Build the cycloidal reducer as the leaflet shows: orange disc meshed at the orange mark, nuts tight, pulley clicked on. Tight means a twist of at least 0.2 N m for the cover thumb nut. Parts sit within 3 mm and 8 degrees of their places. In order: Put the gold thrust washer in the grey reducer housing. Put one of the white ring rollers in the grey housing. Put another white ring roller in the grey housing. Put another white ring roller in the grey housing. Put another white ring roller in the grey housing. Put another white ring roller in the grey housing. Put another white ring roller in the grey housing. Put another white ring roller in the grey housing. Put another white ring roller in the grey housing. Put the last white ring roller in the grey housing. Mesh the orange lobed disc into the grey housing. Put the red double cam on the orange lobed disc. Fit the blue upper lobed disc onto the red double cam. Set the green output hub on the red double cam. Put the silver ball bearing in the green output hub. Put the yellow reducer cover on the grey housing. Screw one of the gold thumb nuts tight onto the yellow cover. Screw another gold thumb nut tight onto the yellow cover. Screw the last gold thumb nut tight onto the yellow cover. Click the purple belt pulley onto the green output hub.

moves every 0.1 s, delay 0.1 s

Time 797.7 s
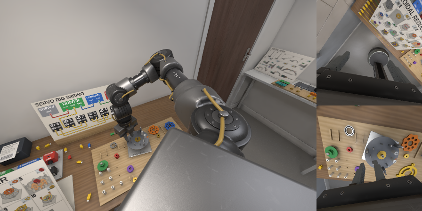C542 R455656346500600500558500581026e499561378 L354582208500600500549500587110e385509155 E440542

R464521457500480500500
R466526459500482500500e449519474
R467529460499483500500e453518472
R470527464500484500500e459520471
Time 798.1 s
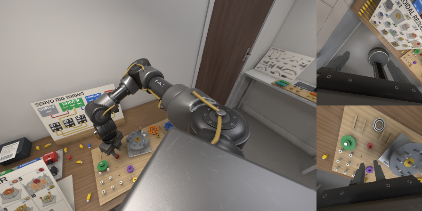C542 R439667327501600500532500595026e478568367 L354582208500600500549500587110e385509155 E440542

R473524467500485501500e466518473
R481518476500489501500
R488511485500493501500
R495505493
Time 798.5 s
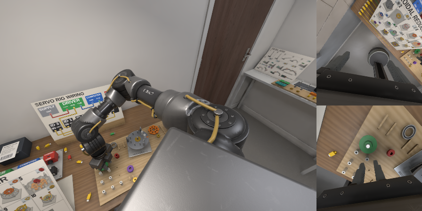C542 R432673318500600500519500598026e467574358 L354582208500600500549500587110e385509155 E440542

hold
hold
hold
hold
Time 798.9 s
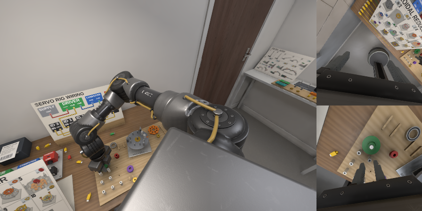C542 R432674318500600500518500598026e467574357 L354582208500600500549500587110e385509155 E440542

R499504500
R499510501
R500517501
R501520501
R501518501
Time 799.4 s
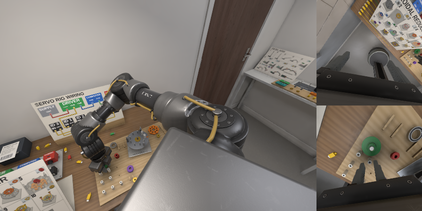C542 R432679318500600500518500598026e467578356 L354582208500600500549500587110e385509155 E440542

R500513501500500500482
hold
hold
hold
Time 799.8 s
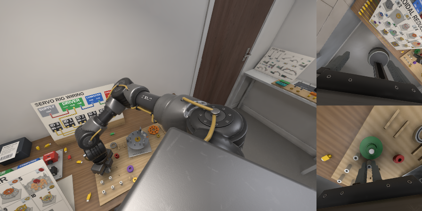C542 R432683318500600500518500598012e467581356 L354582208500600500549500587110e385509155 E440542

R500499500
R500492500500500500496
R501482501
R505473507500497500500
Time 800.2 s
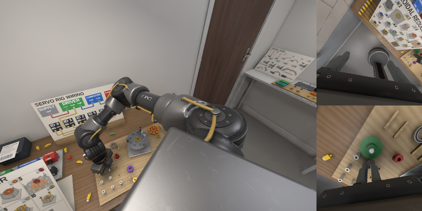C542 R432680318500600500518500598012e467579357 L354582208500600500549500587110e385509155 E440542

R510468514500494500500
R518465527500489500500
R525466538500486499500
R530466544499484499500e541467530
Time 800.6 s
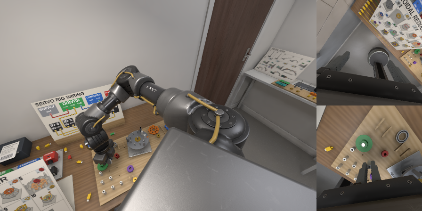C542 R438666329500600500505500600012e476568366 L354582208500600500549500587110e385509155 E440542

R530466544499483500500
R531468545500483500500
R532472546500482499500
R533484548500481499500
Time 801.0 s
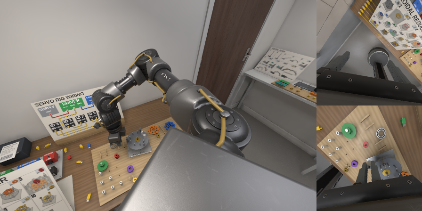C542 R452652349500600499477501597012e496556377 L354582208500600500549500587110e385509155 E440542

R534498550500481500500
R531512546500482500500
R527519541500484500500e532505506
R520518529501488500500
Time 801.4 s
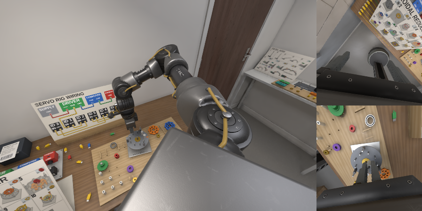C542 R464657367500600499455501589012e513556381 L354582208500600500549500587110e385509155 E440542

R512512518501493500500
R505506508
hold
hold
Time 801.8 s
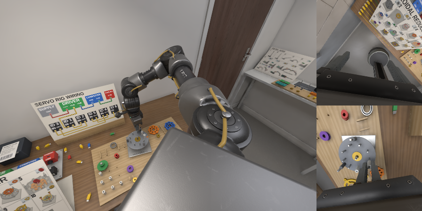C542 R466659371500600500451500587012e516558382 L354582208500600500549500587110e385509155 E440542

hold
R500500500
R500501500
R500502499
R500504499
R500505500
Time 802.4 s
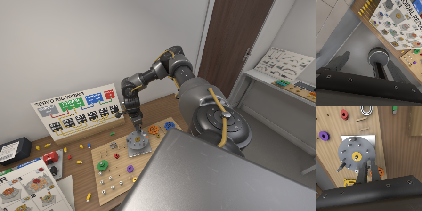C542 R466660370500600500451500587012e516558382 L354582208500600500549500587110e385509155 E440542

R500505500
R500505500
R500505500
R500505500
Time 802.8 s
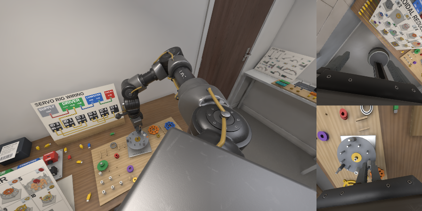C542 R466662370500600500451500587012e515559382 L354582208500600500549500587110e385509155 E440542

R500505500
R500505500
R501505500
R501505500
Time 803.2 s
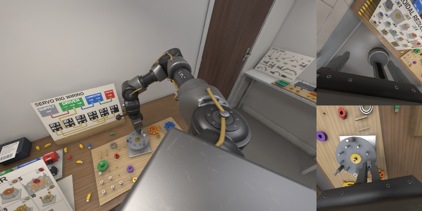C542 R466664370500600500451500587012e515560381 L354582208500600500549500587110e385509155 E440542

R500505500
R500505500
R500505500
R500504500
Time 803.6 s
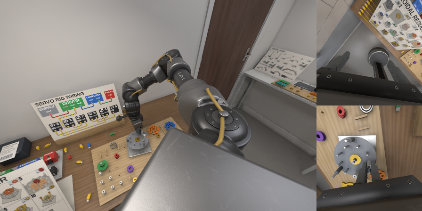C542 R466666370500600500451500587012e514562381 L354582208500600500549500587110e385509155 E440542

hold
R500500499500500500515
R500500499500500500506
hold
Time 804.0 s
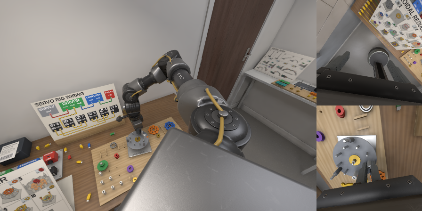C542 R466667370500600500451500587013e514562381 L354582208500600500549500587110e385509155 E440542

hold
hold
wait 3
R500492500
R500483500
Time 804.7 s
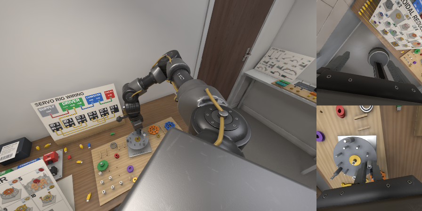C542 R466667370500600500451500587018e514562381 L354582208500600500549500587110e385509155 E440542

R500473500
R500470496500500500505
R496475481
R493485465e485490497
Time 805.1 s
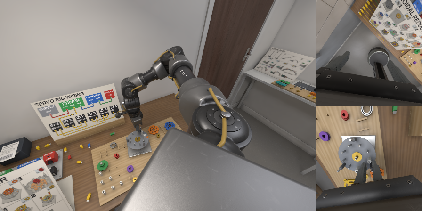C542 R465656369500600500451500587023e516556382 L354582208500600500549500587110e385509155 E440542

R490495451
R488502444
R488510441
R488516441500500500505
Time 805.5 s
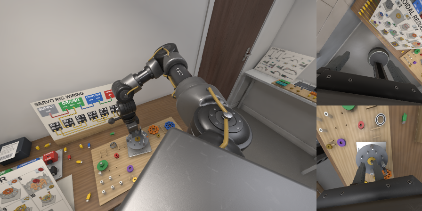C542 R462655349500600500451500587023e503557379 L354582208500600500549500587110e385508155 E440542

R489520443
R489522444499499500503
R489524444e449523473
R489524444500500500500
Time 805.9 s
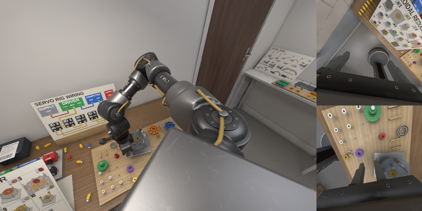C542 R457664323500600500451500587026e482566370 L354582208500600500549500587110e385508155 E440542

R490521448
R491519453
R493514467
R496509479
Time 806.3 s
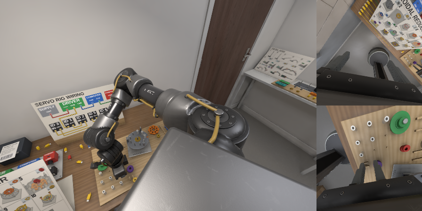C542 R454672306501600500451500587026e467575357 L354582208500600500549500587110e385509156 E440542

R498504490
hold
hold
hold
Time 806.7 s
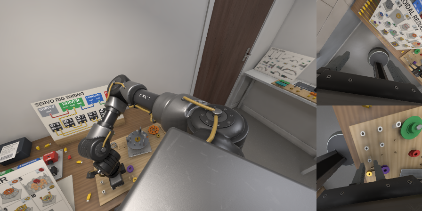C542 R453674302500600500451500587026e464577355 L354582208500600500549500587110e385509155 E440542

R500505501
R500511501
R501518501
R500520501
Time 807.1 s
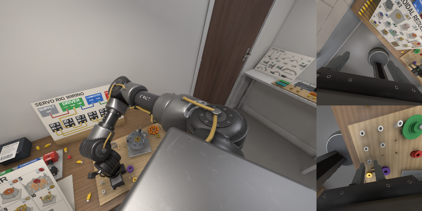C542 R453678302500600500451500587026e465580355 L354582208500600500549500587110e385509155 E440542

R500518501
R500512500500500501483
R500507500
R500502500
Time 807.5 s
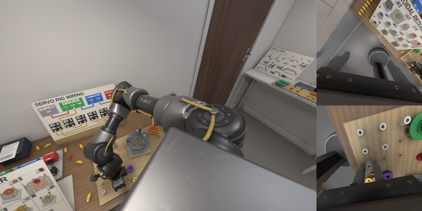C542 R453683302500600500451500587012e467584354 L354582208500600500549500587110e385509155 E440542

hold
R500498500500500500496
R500491500500500500496
R500482502
R501474512e504475513
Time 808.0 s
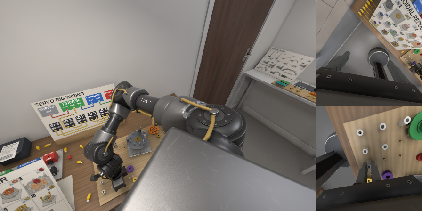C542 R453681302500600500451500587012e466582355 L354582208500600500549500587110e385509155 E440542

R503470524
R505469540
R506470551
R507471556
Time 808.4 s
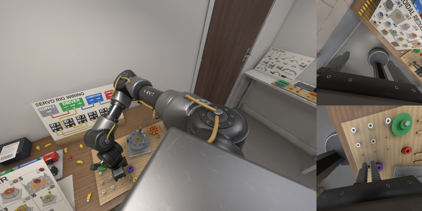C542 R454669314499600500451499587012e476569366 L354583208500600500549500587110e385509156 E440542

R507471557
R507471556500500499500
R506471556e544472520
R506476557e543476516
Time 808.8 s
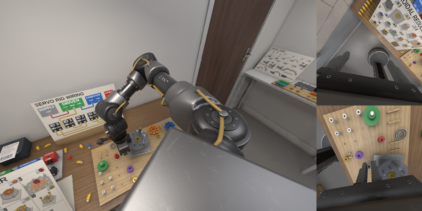C542 R456657337500600500451500587012e495558377 L354582208500600500549500587110e385509155 E440542

R506484558e539484512
R506501555e531497509
R505517547e518507505
R504522533
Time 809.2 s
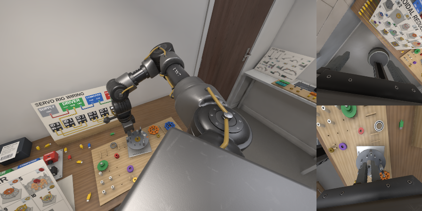C542 R458653360500600499451501587012e508555380 L354582208500600500549500587110e385509155 E440542

R502516519
R501508508
hold
hold
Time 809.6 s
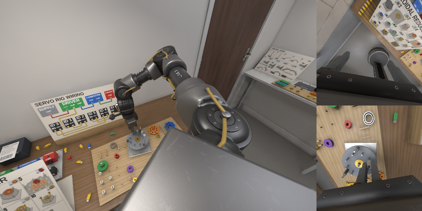C542 R459659367500600500451500587012e509558381 L354582208500600500549500587110e385509155 E440542

R500500499
hold
hold
R500501500499500501500
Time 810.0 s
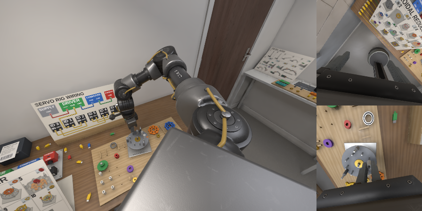C542 R459659367500600500451500587012e509558380 L354582208500600500549500587110e385509155 E440542

R500503500
R501504500
R501505500500500501500
R500505500
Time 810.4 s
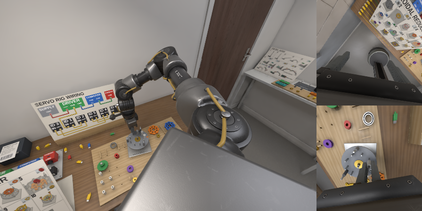C542 R459660367499600499451500587012e510559381 L354582208500600500549500587110e385509155 E440542

R500506500
R500506499
R500505500
R500505500
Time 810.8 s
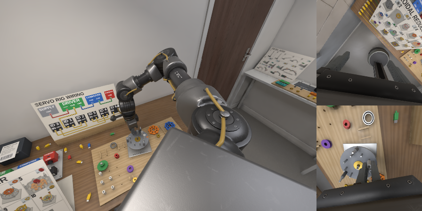C542 R459663367498600499451500587012e509560381 L354582208500600500549500587110e385509155 E440542

R500505500
R500505500
R500505500
R500505500
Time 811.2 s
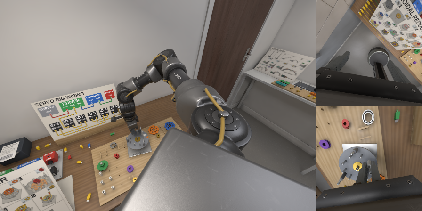C542 R459665367499600499451500587012e509561380 L354582208500600500549500587110e385509155 E440542

R500505499
R501505499
R500504500
R500502500
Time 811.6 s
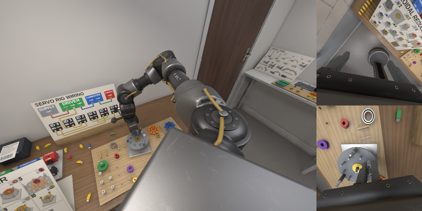C542 R459667367498600499451500587012e508562380 L354582208500600500549500587110e385509155 E440542

R500501500500500500514
R500500500500500500506
hold
hold
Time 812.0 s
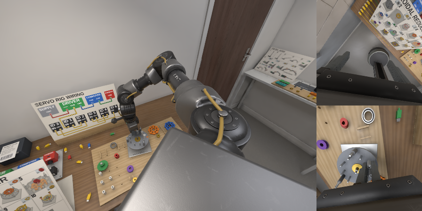C542 R459667367499600499451500587021e508563380 L354582208500600500549500587110e385509155 E440542

R500500500
hold
hold
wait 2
R500492500
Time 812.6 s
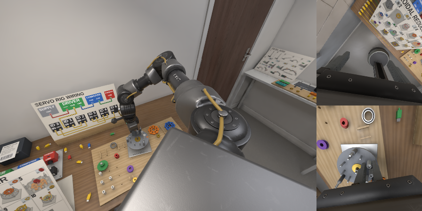C542 R459667367499600499451500587018e508563380 L354582208500600500549500587110e385509155 E440542

R500483499500500500504
R498473494500499500500
R495470485
R488477468500497499500
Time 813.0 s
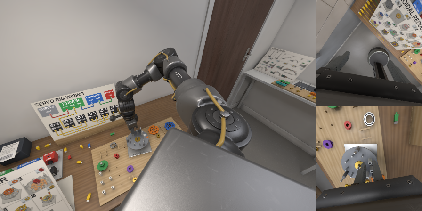C542 R458657363498600499450500587022e509558381 L354582208500600500549500587110e385509155 E440542

R482488453500496499500e466493492 Le500500500
R479500445500495499500e455500488
R478508442500495500503e452506484
R479517444500496500500
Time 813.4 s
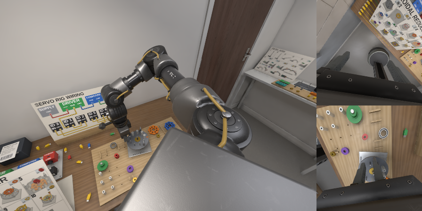C542 R451657344499600499445500583025e494557376 L354582208500600500549500587110e385509155 E440542

R480522446500496500500
R481525447500495500500
R481526448500495500500
R482524452500496500500
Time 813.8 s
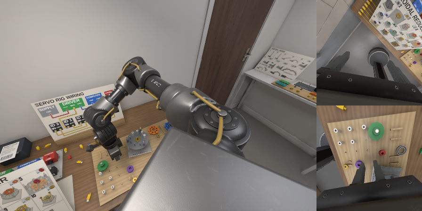C542 R443667322500600500440500580025e474567365 L354582208500600500549500587110e385509155 E440542

R484522457500497500500
R488516468500497500500
R493510479
R497504491
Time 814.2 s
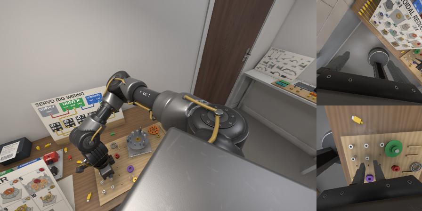C542 R438674308500600500437500577025e463574355 L354583208500600500549500587110e385509156 E440542

hold
hold
hold
hold
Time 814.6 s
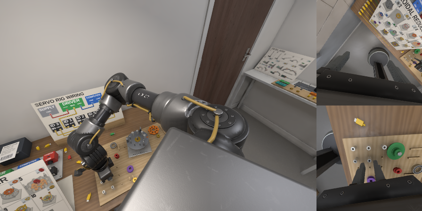C542 R438674307500600500437500577025e463574354 L354582208500600500549500587110e385509155 E440542

R500505500
R501511500
R501518501e500511497
R500520501e499511496
R500518500
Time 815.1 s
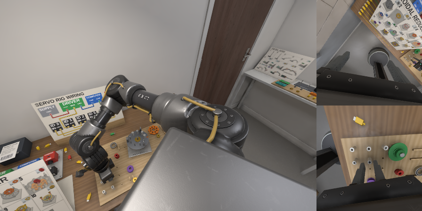C542 R438679308500600500437500577025e463578353 L354582208500600500549500587110e385509155 E440542

R500512500500500500483
R500506500
hold
hold
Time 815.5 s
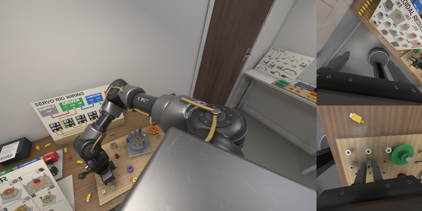C542 R438683308500600500437500577012e463580352 L354582208500600500549500587110e385509155 E440542

R500498500
R500490501500500500495
R501481503500499500500
R505472514500498500500
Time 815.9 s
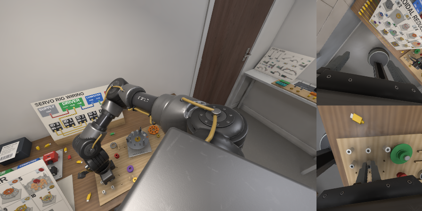C542 R438678309500600500436500577012e463577353 L354582208500600500549500587110e385509155 E440542

R510467527500496500500
R516465541500494500500
R519466550500493500500
R520467555500492499500
